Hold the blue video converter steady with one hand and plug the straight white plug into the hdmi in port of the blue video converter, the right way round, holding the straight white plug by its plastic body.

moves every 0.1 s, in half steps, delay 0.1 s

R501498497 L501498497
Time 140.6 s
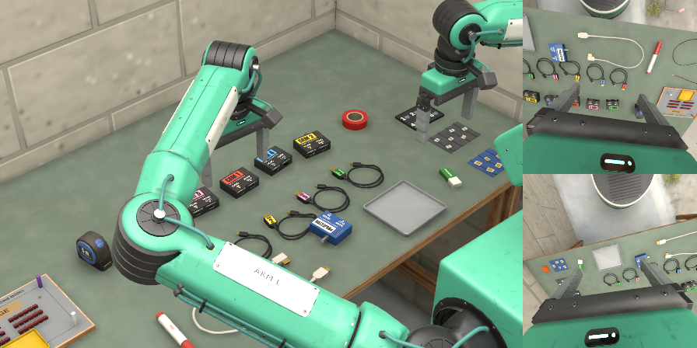C539 R576735571500600499421500439110e667692592 L480738546500600500421500439110e457696458

R496500497500502500500
R492506498503506501500
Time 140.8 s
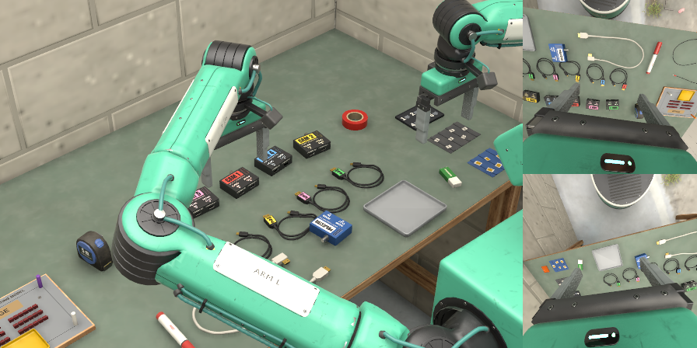C539 R576735571500600499421500439110e667692592 L480738546500600500421499439110e457696458

R481514499505516502500
R468520499506524503479
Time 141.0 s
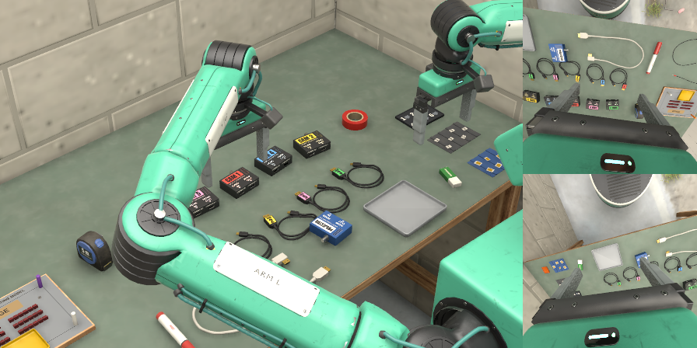C539 R574737571500600501417500444110e665692592 L480738546500600500421499439110e457696458

R458526502509530504500
R454530502511532503500
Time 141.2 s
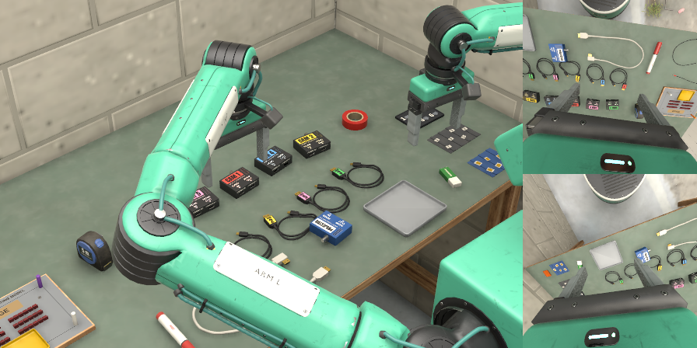C539 R569740571499600504411501454089e660691593 L480738546500600500421499439110e457696458

R451532501511534503500
R451532501510536506500e445488500
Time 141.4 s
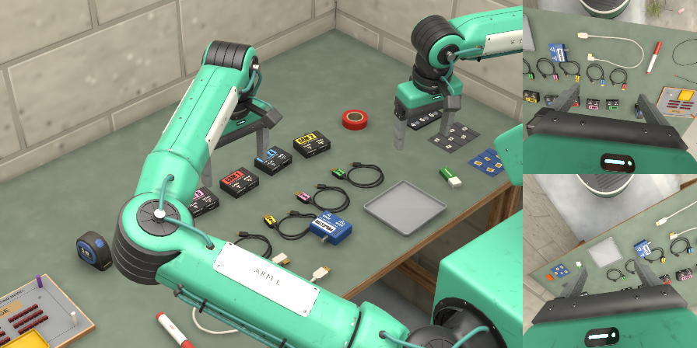C539 R565743571499600507407502463089e658691593 L480738546500600500421499439110e457696458

R453532500512536505500e444486498
R453532500511534503500e439490496
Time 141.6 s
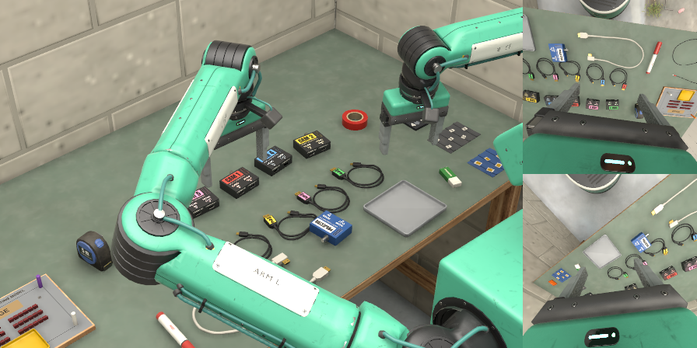C539 R558747572499599513402501480089e648689593 L480738546500600500421499439110e457696458

R454532502510534502500
R456532503510534502500
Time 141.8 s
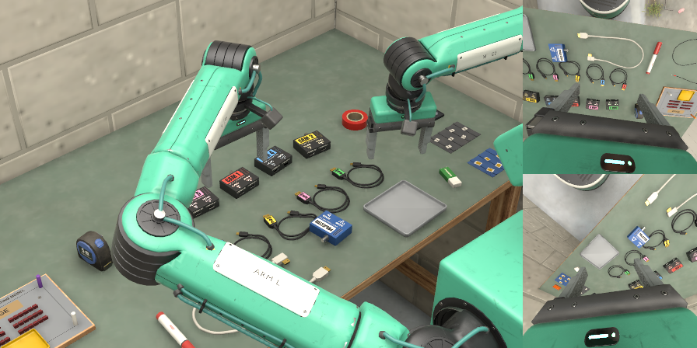C539 R553751572500599517400502493089e641688592 L480738546500600500421499439110e457696458

R464526501510528502500
R473520501508520502500
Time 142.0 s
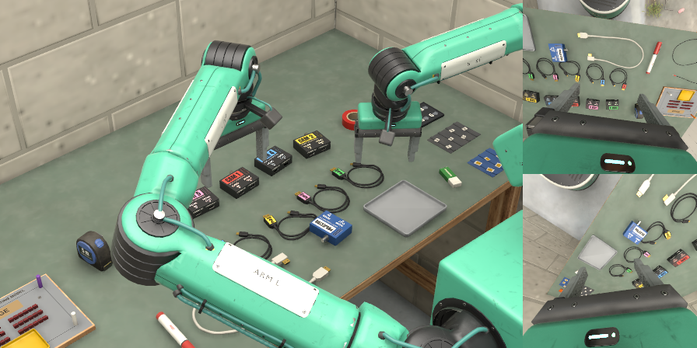C539 R548755572502598520400502504089e635687592 L480738546500600500421500439110e457696458

R478518501507518501500
R478522501507520501500
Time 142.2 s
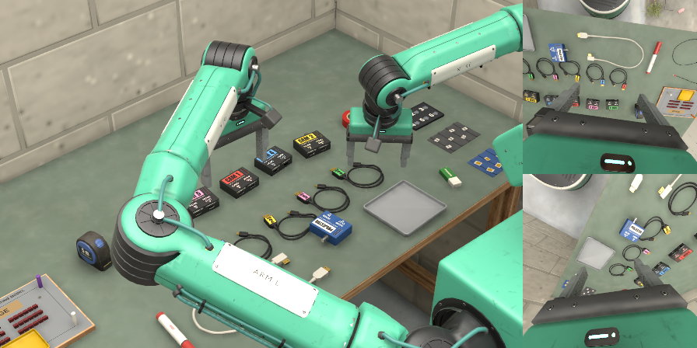C539 R546756572503598522400501510089e633687591 L480738546500600500421500439110e457696458

R471530502507524501500
R463538504508530498500
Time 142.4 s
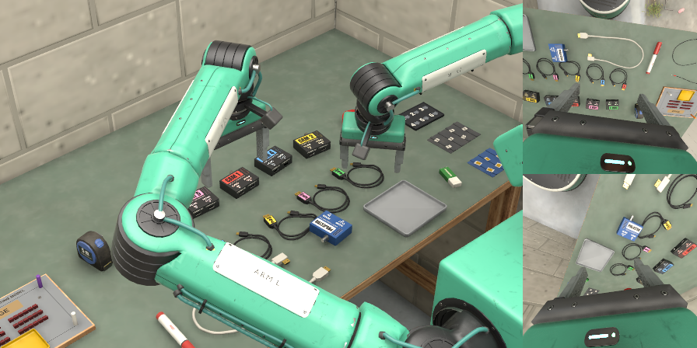C539 R543760573506597525402501521089e626688590 L480738546500600500421499439110e457696458

R460548505510534497500
R460554505512534496500
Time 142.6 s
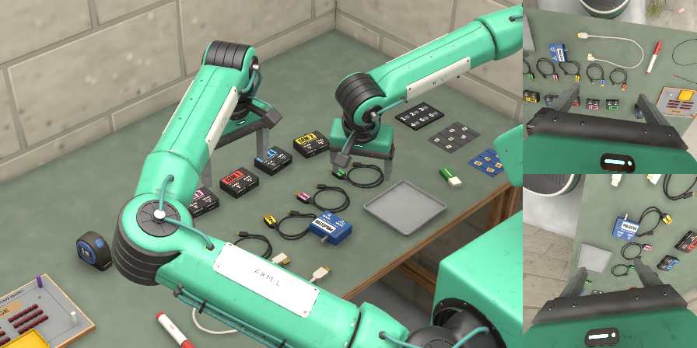C539 R539764573510596526405501531089e622689590 L480738546500600500421499439110e457696458

R462556504512534496500e423524482
R462558504510536497500e423528479
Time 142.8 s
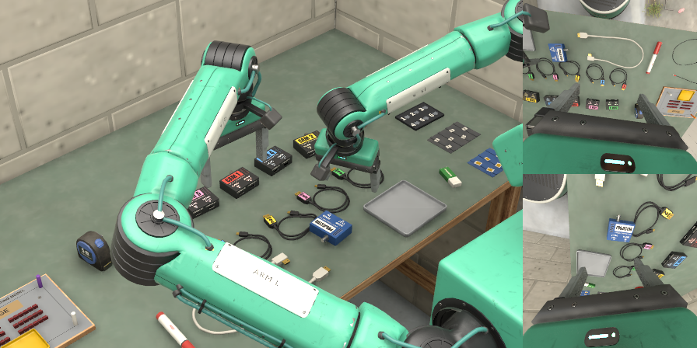C539 R534771574515595529410502543089e613691588 L480738546500600500421500439110e457696458

R464558505510534497500
R469554505510530497500
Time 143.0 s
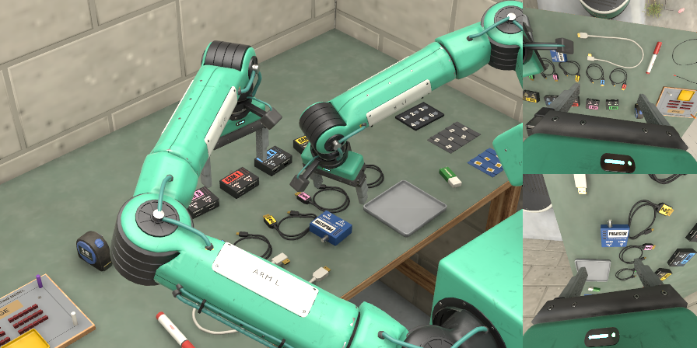C539 R530778574521593529417501556089e605694586 L480738546500600500421500439110e457696458

R475542504508524498500
R486528503504514498500
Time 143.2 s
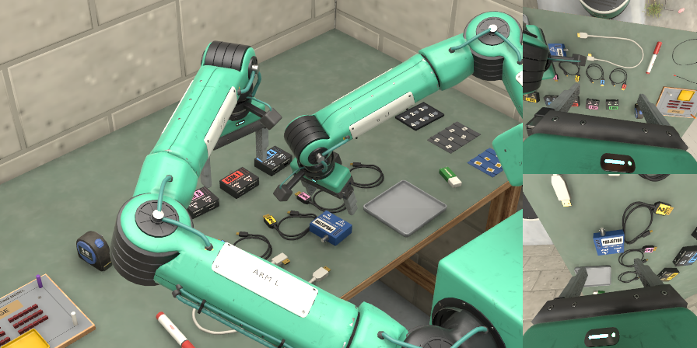C539 R526784575526592530424501565089e598698584 L479738546500600500421500439110e457696458

R494512501502506499500
hold
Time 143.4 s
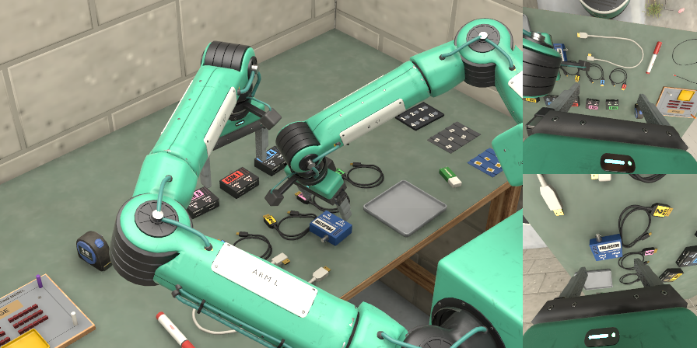C539 R524787575528591530427501568089e594701582 L479738546500600500421500439110e457696457

R504498498501500502500
hold
